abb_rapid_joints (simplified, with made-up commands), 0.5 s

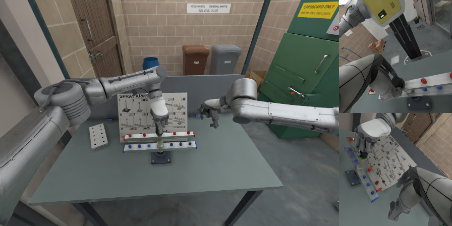R joints 63 71 -64 125 59 -58 47, 626 -210 243, 1 1 -100, 88 47 1, 29, tips 15 19 122, 17 81 123, 7 47 80, -11 43 71. L joints 87 26 -74 63 126 -98 -102, 634 16 210, 0 0 -100, 93 36 0, 19, tips 15 -26 133, 17 -75 135, 7 -49 68, -11 -46 60. Torso joints 776. Base. Head -4 37. Camera 144 -6 669, 80 -5 -60, -6 -100 0
T_ROB_R: MoveAbsJ [63.0,70.9,-63.9,124.7,59.1,-57.9,47.3], v10, fine, tool0;
T_ROB_R: g_MoveTo 28.6;
T_ROB_R: Set_thumb [14.6,19.5,122.1];
T_ROB_R: Set_index [16.8,81.2,123.1];
T_ROB_R: Set_middle [7.0,47.3,79.7];
T_ROB_R: Set_ring [-10.6,43.2,71.2];
T_ROB_L: MoveAbsJ [87.1,25.5,-73.5,63.4,125.9,-97.6,-102.1], v10, fine, tool0;
T_ROB_L: g_MoveTo 19.3;
T_ROB_L: Set_thumb [14.6,-26.2,133.3];
T_ROB_L: Set_index [16.9,-74.9,135.5];
T_ROB_L: Set_middle [7.3,-48.6,67.6];
T_ROB_L: Set_ring [-10.7,-46.3,60.0];
Set_torso [776.1];
Set_base [0.0,0.0,0.0];
Set_head [-3.5,36.6];

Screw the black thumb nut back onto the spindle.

T_ROB_R: MoveAbsJ [62.9,70.9,-64.0,124.6,59.1,-57.8,47.3], v10, fine, tool0;
T_ROB_R: g_MoveTo 29.2;
T_ROB_R: Set_thumb [15.0,19.5,122.1];
T_ROB_R: Set_index [16.9,80.7,123.0];
T_ROB_R: Set_middle [7.0,47.3,79.5];
T_ROB_R: Set_ring [-10.6,43.1,71.2];
T_ROB_L: MoveAbsJ [87.1,25.4,-73.5,63.4,125.9,-97.6,-102.0], v10, fine, tool0;
T_ROB_L: g_MoveTo 29.1;
T_ROB_L: Set_thumb [13.3,-19.5,133.8];
T_ROB_L: Set_index [16.9,-82.2,135.5];
T_ROB_L: Set_middle [6.4,-48.1,75.8];
T_ROB_L: Set_ring [-10.6,-43.0,68.9];
Set_base [0.0,-0.1,0.0];
